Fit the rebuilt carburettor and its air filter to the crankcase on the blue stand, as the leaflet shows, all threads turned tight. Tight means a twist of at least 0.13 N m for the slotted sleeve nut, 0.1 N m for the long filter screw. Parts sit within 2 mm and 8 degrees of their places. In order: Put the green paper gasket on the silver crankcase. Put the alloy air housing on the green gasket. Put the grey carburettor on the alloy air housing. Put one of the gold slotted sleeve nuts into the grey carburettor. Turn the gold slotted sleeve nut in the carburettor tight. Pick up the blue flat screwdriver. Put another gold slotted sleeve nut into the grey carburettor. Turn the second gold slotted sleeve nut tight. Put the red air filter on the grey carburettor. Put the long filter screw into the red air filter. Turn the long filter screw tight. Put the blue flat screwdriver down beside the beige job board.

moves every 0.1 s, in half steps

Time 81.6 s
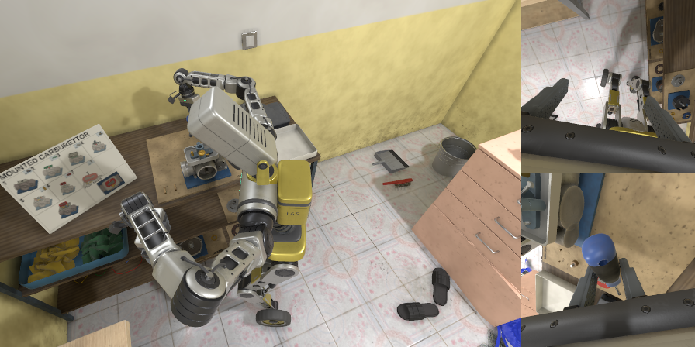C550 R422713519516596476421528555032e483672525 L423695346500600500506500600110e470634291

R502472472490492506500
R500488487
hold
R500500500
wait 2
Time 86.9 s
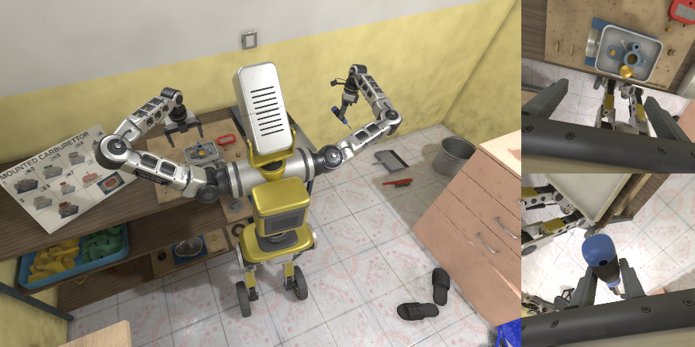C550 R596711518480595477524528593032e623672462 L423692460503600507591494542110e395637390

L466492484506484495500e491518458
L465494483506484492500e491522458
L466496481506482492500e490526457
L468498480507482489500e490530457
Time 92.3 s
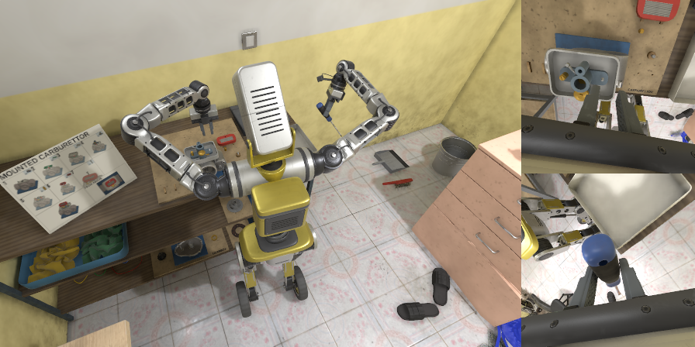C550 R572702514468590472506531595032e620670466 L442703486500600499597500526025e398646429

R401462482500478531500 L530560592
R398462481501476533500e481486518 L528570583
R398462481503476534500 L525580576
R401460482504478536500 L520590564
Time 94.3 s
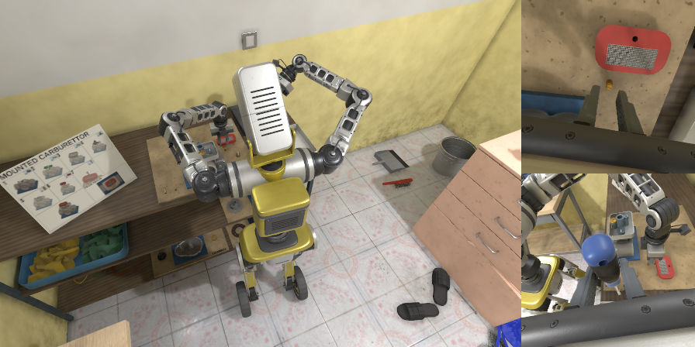C550 R502675501428555457449501586032e598663485 L451747513500600500597500526025e414667456

L503534497
L504536499
L503532500
L500524500e501508502
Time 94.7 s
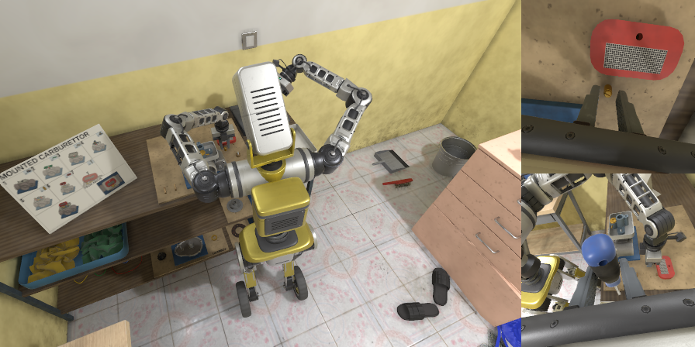C550 R502675502428555457449501586032e598664485 L452754513500600500597501526025e415671457

L499512498e501502502
Le501500502
hold
hold
L500500500500500497475
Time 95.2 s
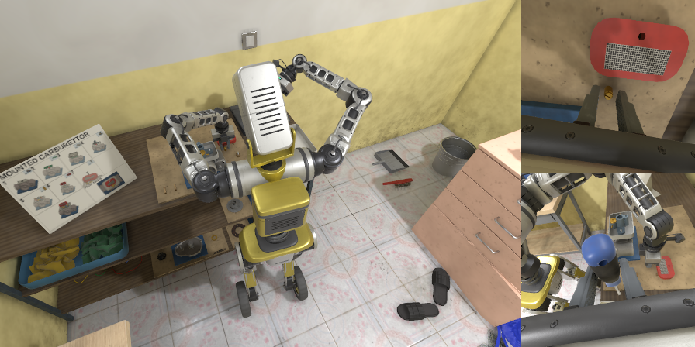C550 R502675501428555457449501586032e598663485 L452755513500600500597500526025e415671458

hold
L500500500500500500500
hold
L500490500
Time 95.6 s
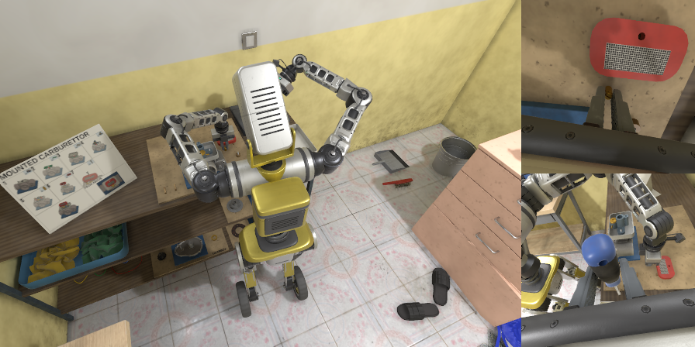C550 R502675502428555457449501586032e598663485 L452755513500600500597500526011e415672457

L500474500
L499450498500506500500
L498426494500516500500e491458484
L496408485500528500500e485450476
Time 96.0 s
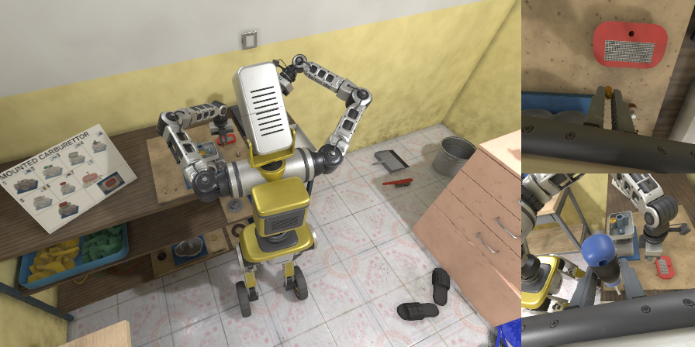C550 R502675502428555457449501586032e598663485 L451742512500600500598500518011e414666455

L491398476500536500500e479450468
L487398466500540500500e472452461
L484402453498544501500e469456453
L479410441497546500500e463462447
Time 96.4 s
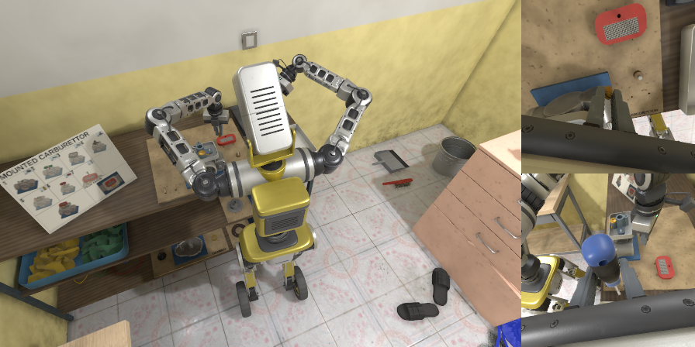C550 R502675502428555457449501586032e598663485 L448720503500600500599500486011e408655447

L475420430497548500500
L471436419500544500500
L468458412500540500500
L471490419498534501500
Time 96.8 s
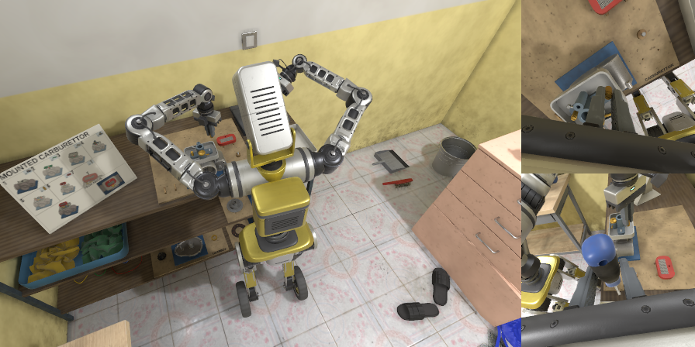C550 R502675501428555457449501586032e598663485 L442708486500600501589500455011e397651432

L478526437497524500500
L486544462497516500500e477518472
L494544484500508500500
L500530497
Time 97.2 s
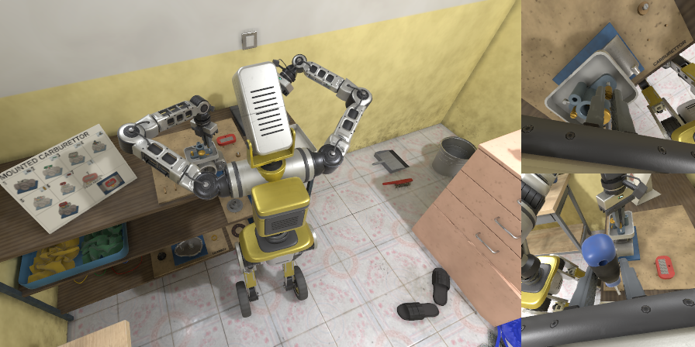C550 R502675501428555457449501586032e598663485 L440715479500600500584500446011e391655425

L500514500500500500500
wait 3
L501500502
L501502502
L501506502
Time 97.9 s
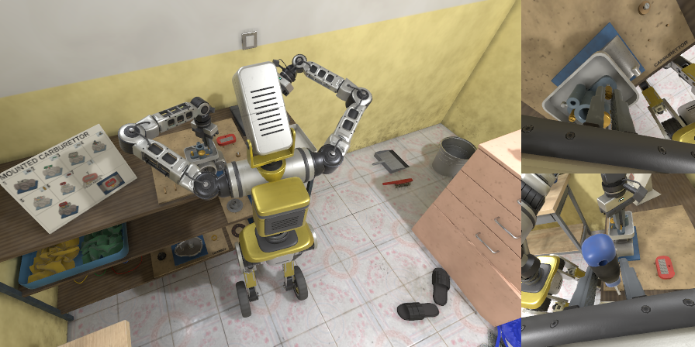C550 R502675501428555457449501586032e598663485 L440717479500600500584500446011e391656426

L500510500
L500512500
L500510500
L500506500
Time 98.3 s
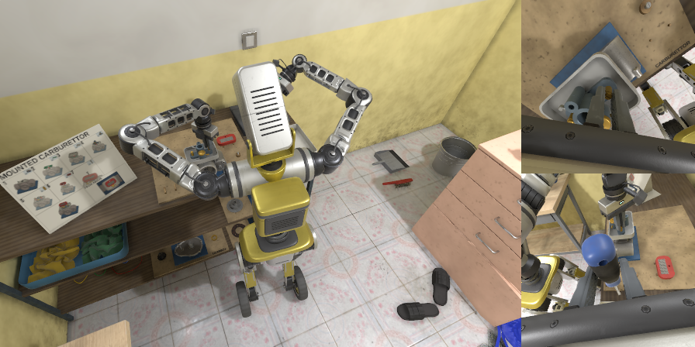C550 R502675501428555457449501586032e598663485 L440719479500600500584500446011e391657426

hold
hold
L500504500500544500500
L500504500500588500500e497510503
L500504500500604500500
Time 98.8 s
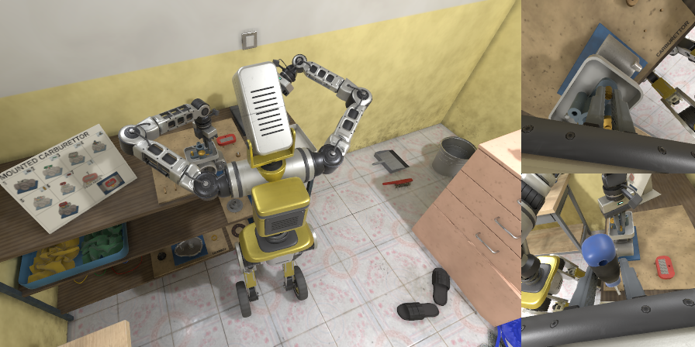C550 R502675501428555457449501586032e598663485 L440719479500600500563500423011e391658426

L501504502500604500500
L501502502500606500500e498510504
L501502502500606500500
L501502502500606500500
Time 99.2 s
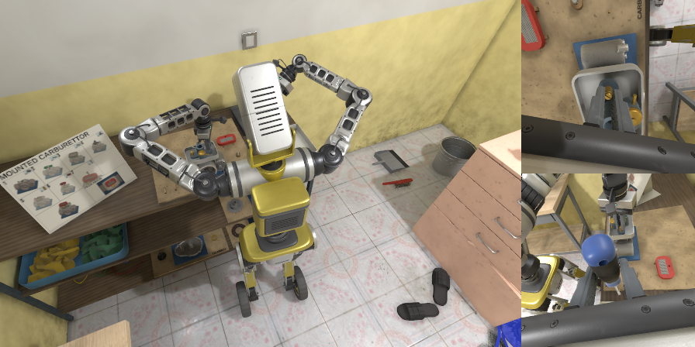C550 R502675501428555457449501586032e598663485 L440720479500600500490500401011e390660427

L501502502500606500500e498508501
L501502502500604500500
L501502502500604500500
L501502502499604498500e497510503
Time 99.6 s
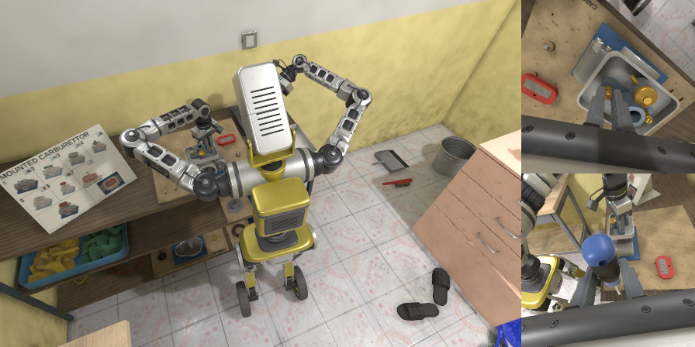C550 R502675501428555457449501586032e598663485 L440720479500600500429500429011e390663427

L501502502499606498500
L501500502502606499500
L501500502502604499500e497510500
L501500502502604499500
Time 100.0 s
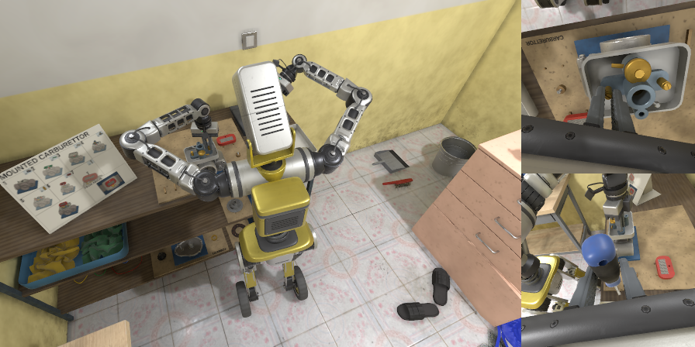C550 R502675501428555457449501586032e598663485 L440720479500600500401500510011e389665428

L501500502500598500500
L501500502500560500500e500500500
L501500502502522499500
hold
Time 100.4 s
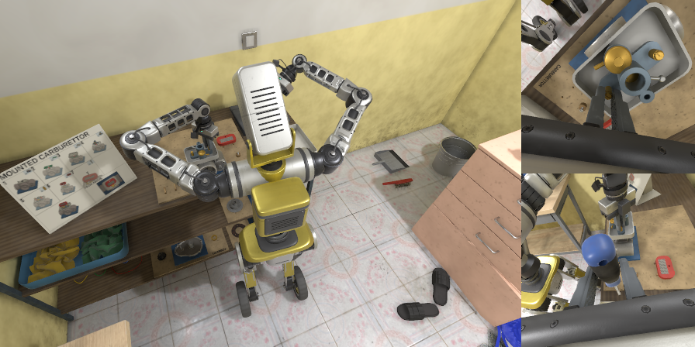C550 R502675501428555457449501586032e598663485 L440720479500600500416500555011e389665428

hold
L501502502500448500510
L501502502500400500505
L500504500500382500500e500492497
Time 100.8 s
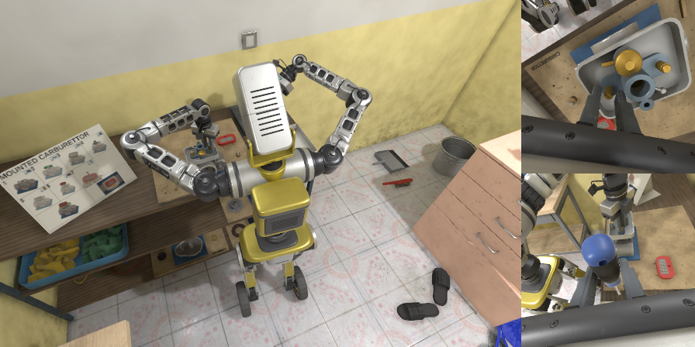C550 R502675502428555457449501586032e598663485 L440720479500600500402500522019e389665428

L499504498500380500500
L499502498500380500500e503486497
L500502500500382500500
L500502500500382500500
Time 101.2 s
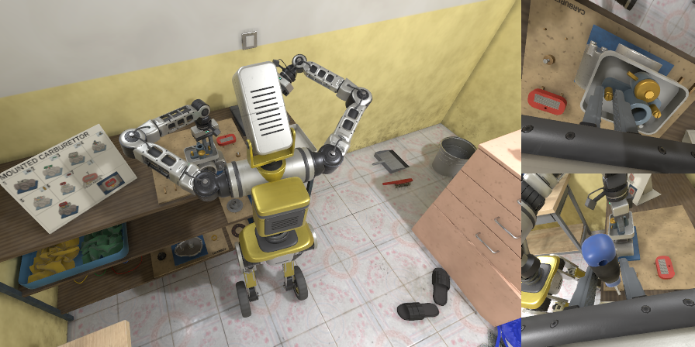C550 R502675501428555457449501586032e598663485 L440720479500600500422500437016e389663427

L500502500500380500500e503488497
L500500500500380500500
L500498500500382500500e504484499
L500500500499382498500
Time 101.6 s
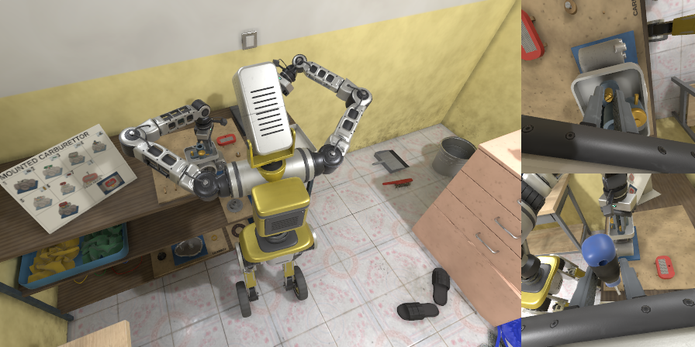C550 R502675501428555457449501586032e598663485 L440721479500600500500500400016e390660427

L500500500500382500500
L500500500498382501500e506482498
L500500500500382500500
L500500500500380500500
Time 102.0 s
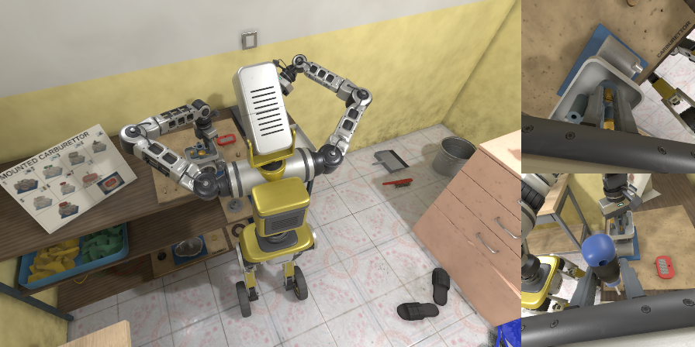C550 R502675502428555457449501586032e598663485 L440721479500600500578500437016e391657427

L499500498500380500500e506484498
L500500500500382500500
L503500500500382500500
L500500500500380500500e506484498
